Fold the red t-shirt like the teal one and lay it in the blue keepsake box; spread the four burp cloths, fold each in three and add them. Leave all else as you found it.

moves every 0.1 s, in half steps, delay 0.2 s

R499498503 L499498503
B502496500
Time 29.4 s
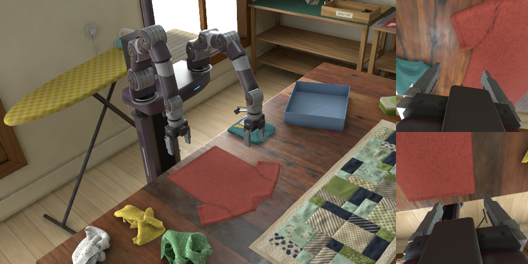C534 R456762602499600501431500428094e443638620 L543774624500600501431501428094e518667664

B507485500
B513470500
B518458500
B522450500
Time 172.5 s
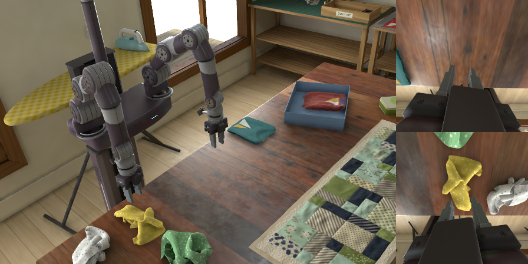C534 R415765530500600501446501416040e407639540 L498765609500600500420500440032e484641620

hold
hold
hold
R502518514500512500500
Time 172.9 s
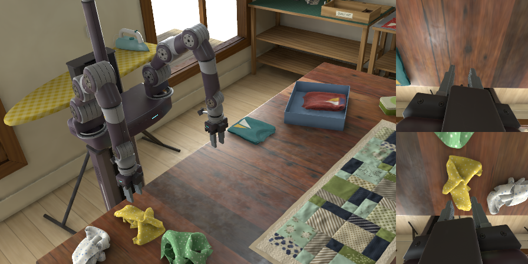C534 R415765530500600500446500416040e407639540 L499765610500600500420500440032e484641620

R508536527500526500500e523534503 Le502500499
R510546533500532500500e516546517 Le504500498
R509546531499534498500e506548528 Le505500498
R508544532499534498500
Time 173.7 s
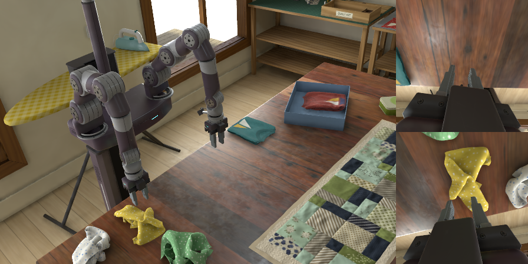C534 R418779539500600500421500439040e411652546 L499765610500600500420500440032e485641619

R506536524500524500500
R506534524499522498500
R505534522501522497500
R505532522501522497500
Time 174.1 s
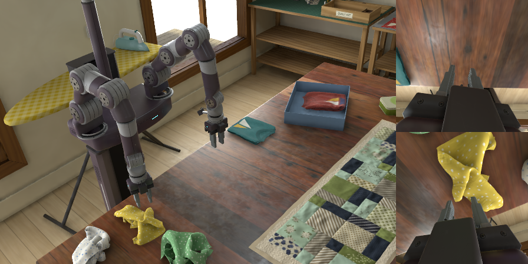C534 R419789545499600500409499459040e413663551 L499765610500600500420500440032e485641619

R505530520500522500500
R503518512500514500500
hold
R500500500
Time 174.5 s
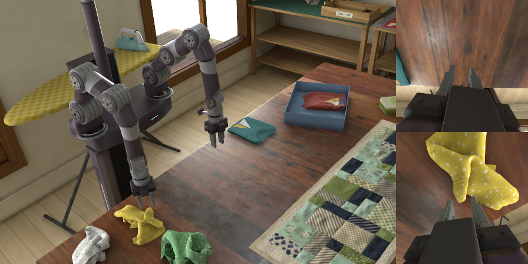C534 R420796549499600500403499474040e414669554 L499765610500600500420500440032e485641619

hold
hold
R498506505
R497516508500500500497
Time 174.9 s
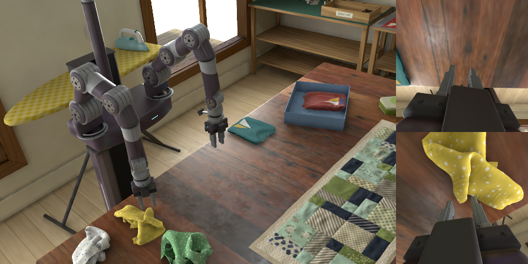C534 R421797549500600500403500475040e413670555 L499765610500600500420500440032e485641619

R497522508
R498522505
R497518503
R497516503
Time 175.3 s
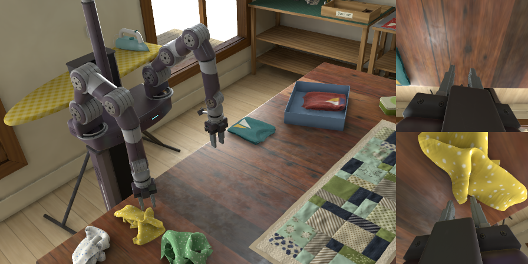C534 R421800551500600500403500475037e413674556 L499765610500600500420500440032e485641619

R498514501
R500514500
R500510500
R498508501
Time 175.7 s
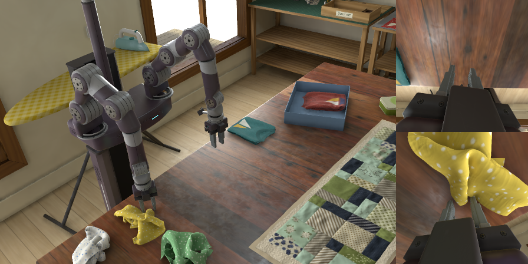C534 R420804551500600500403500475037e413677556 L499765610500600500420500440032e485641619

R500504500
R498502501
hold
hold
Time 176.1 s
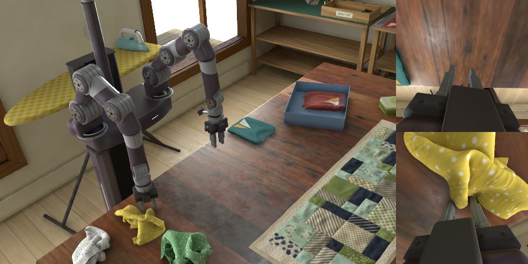C534 R421805551500600500403500475037e413678556 L499765610500600500420500440032e485641619

hold
R498502501499500498493
hold
R498502501502500499497
R500502500502500499490
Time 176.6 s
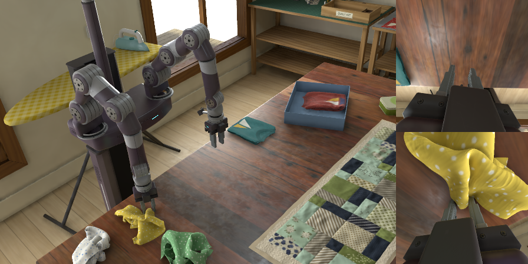C534 R420805551500600499403500475030e413678556 L499765610500600500420500440032e485641619

hold
R500502500502500499510
hold
hold
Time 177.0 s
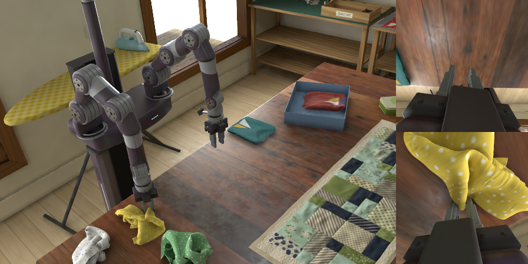C534 R420805551500600500403500475021e413678556 L499765610500600500420500440032e485641619

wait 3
R498502501500500500490
R498502501500500500490
hold
hold
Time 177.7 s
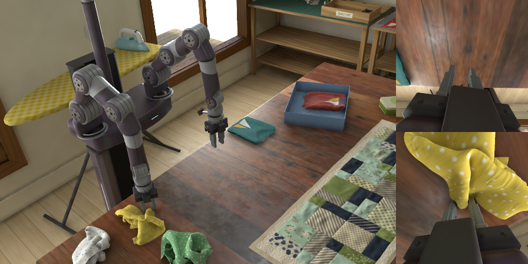C534 R420805551499600500403499475020e414678555 L499765610500600500420500440032e485641619

R500502500501500497493
hold
hold
R500502500500500500500
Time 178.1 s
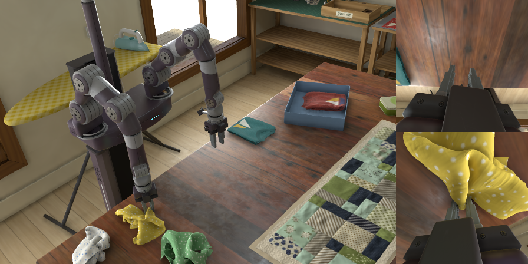C534 R420805551500600500403500475013e413678556 L499765610500600500420500440032e485641619

hold
R499502498500500500493
R499502498502500499493
hold
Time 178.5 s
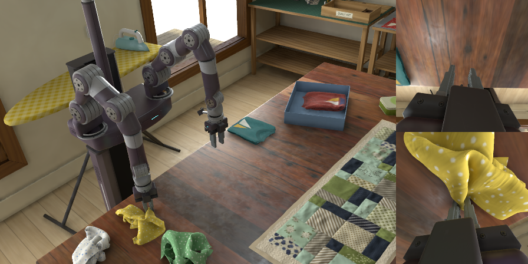C534 R421805551500600499403500475006e414678556 L499765610500600500420500440032e485641619

hold
hold
R498502501500500500490
hold
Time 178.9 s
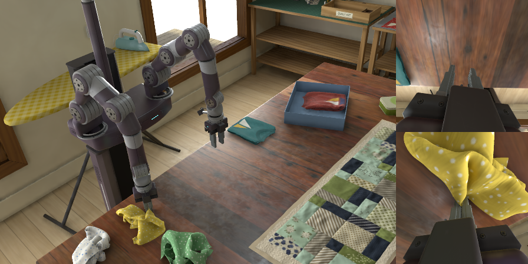C534 R421805550500600500403500476006e413678555 L499765610500600500420500440032e485641619

hold
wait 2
R499502498
hold
hold
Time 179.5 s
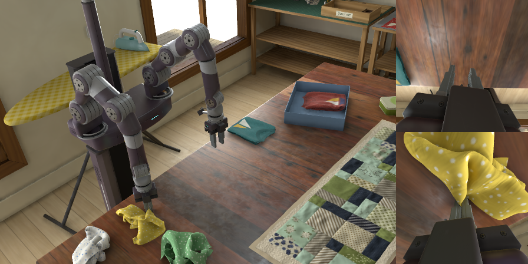C534 R421805550500600500403500476005e414678555 L499765610500600500420500440032e485641619

hold
R501470497499496498500 L498494501
R505440496499492498500 L499492503500500500504
R509424496500492500500 L500490504
R512424497501492502500 L500488504
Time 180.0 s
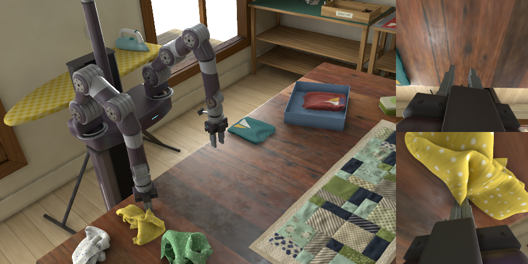C534 R421801550501600500404500474005e413672555 L499765610500600500420500440032e484640620

R515426495501492502500 L500488504499502498500
R517428494500492500500 L501488506499502498504
R521428493500492500500 L501490506
R521432493500490500500 L501490506
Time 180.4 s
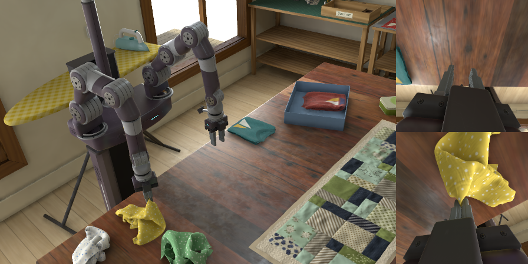C534 R424786548500600500405500468005e417657554 L499763610500600500420500441040e483638621

R517446494501490502500 L500490504
R514462496501490502500 L499492503
R512470497500490500500 L499494503
R514470496500488500500 L497494503
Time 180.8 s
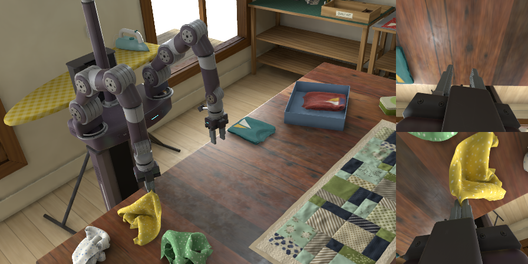C534 R429773547500600500407500462005e421645552 L500761611500600499420500441040e483637623

R515464495500486500500 L498492505502500499504
R525452491500482500500 L499490507
R535440486499478503500 L499488507500500500500
R543436483499476503500 L500486509
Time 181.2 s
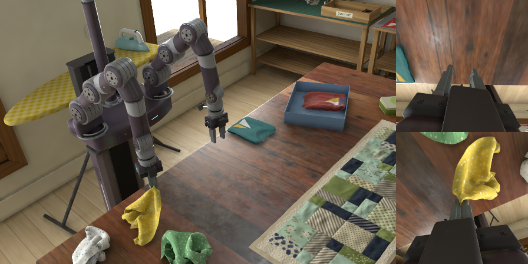C534 R432766546501600501411502454005e420639553 L500760612500600500419501441044e482636623

R550436484500476500500 L500486511500500500504
R556438484500476500500 L500488511
R558440483500476500500 L500486511
R562440481500476500500 L500486511
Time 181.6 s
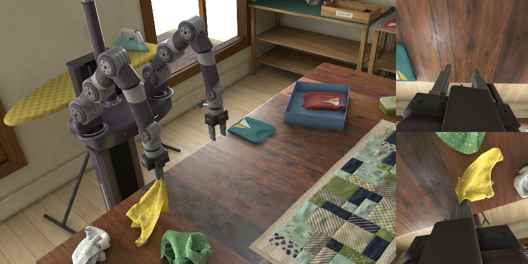C534 R442753542500600500421500439005e416632558 L500757614500600500420500441048e481634626

R552450483499480498500 L500488509
R525474491
R505494498
R498500501500500500500
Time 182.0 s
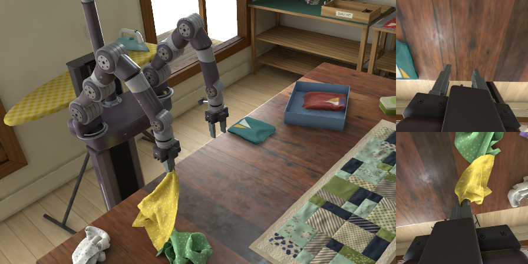C534 R454743539500600500431500428005e415631561 L500755616500600500419500441048e480632627

hold
L498498501
hold
hold
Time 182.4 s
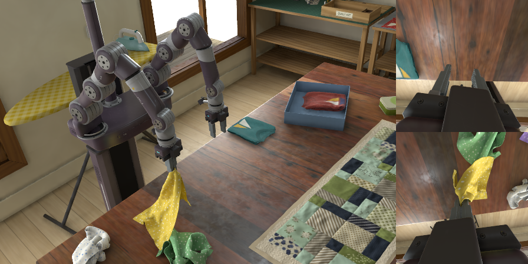C534 R454743539500600500431500428005e415631560 L500755616500600500420500441048e480632627

hold
R496500502
hold
hold
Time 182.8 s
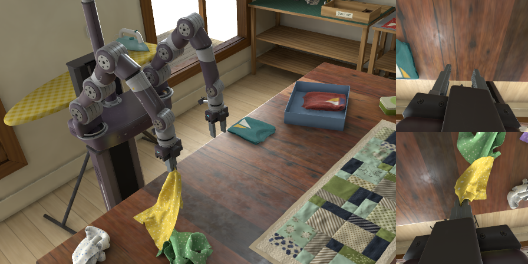C534 R454743539500600500431500428005e415631560 L500755616500600500420500441048e480632627

hold
hold
R497496499 L498494501
R497486499e502490499 L498486501e500488500
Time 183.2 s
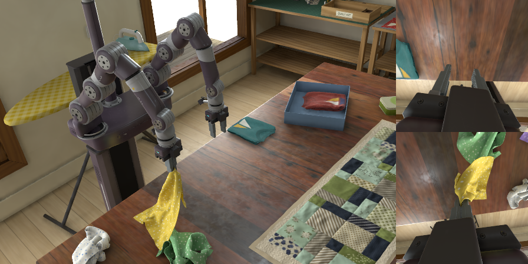C534 R454743539500600500431500428005e415631560 L500755616500600500420500441048e480632627

R498474501e502476499 L496474502e502476499
R498460501e502462499 L496462502e502464499
R498452501e500456500 L498452501e498456501
R498444501e496452502 L498444501e495450502
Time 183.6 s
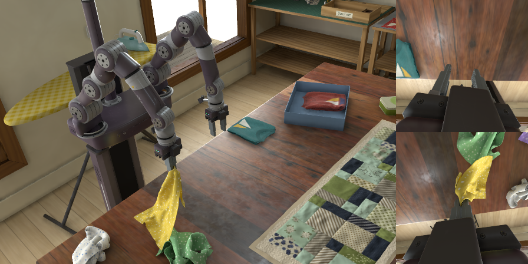C534 R454740539500600500431500428005e415628561 L500752616500600500420500441048e480630628

R498446501e498454501 L496446502e496452502
R498452501e500456500 L498452501e500456500
R498456501e502458499 L497456499e504458498
R498458501e502458499 L497456499e504458498
